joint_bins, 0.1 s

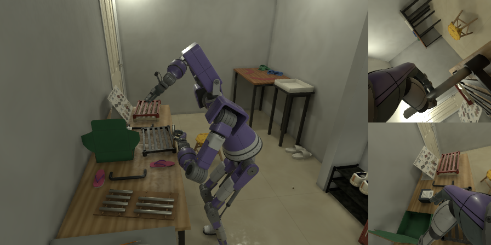R joints 10 134 34 135 -99 73 6, 477 -238 422, 74 26 -62, 4 -93 -35, 96, tips 15 -12 123, 21 106 124, 4 106 125, -13 107 122. L joints 59 23 -88 111 34 -1 -92, 300 -216 149, 64 -77 0, 77 64 4, 14, tips 15 -31 124, 22 -61 126, 4 -60 125, -13 -60 122. Torso joints 430. Base. Camera 407 1248 955, -11 -89 -43, -99 13 -1

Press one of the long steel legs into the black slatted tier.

128 128 128 128 128 128 128 255 128 128 128 128 128 128 128 128 128 128 128 128 128 128 128 127 128 129 128 0 129 123 125 128 130 127 129 130 127 128 129 128 128 128 128 128
